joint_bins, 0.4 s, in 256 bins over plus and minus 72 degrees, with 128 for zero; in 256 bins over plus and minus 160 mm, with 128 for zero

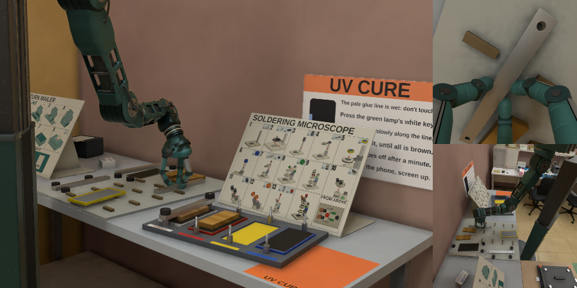R joints -61 22 67 -38 -102 -74, 332 318 24, 0 0 -100, -66 75 0, 22, tips 0 -25 153, 14 8 151, -14 8 151. Torso joints 761. Base. Camera 237 -1385 467, 13 98 -18, 99 -13 2

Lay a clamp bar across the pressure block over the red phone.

129 124 149 125 116 116 11 128 128 128 128 128 128 128 128 128 128 128 128 128
